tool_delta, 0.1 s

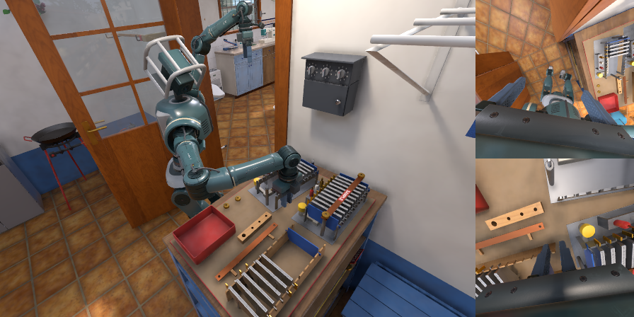R 129 636 606, 0 100 1, 78 0 62, 19. L 29 235 1233, 0 100 0, 14 0 -99, 110. Base. Camera 1683, -5 57 82, 100 9 0

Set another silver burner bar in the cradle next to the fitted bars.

R472457505500500498500 L500500500 B500500500
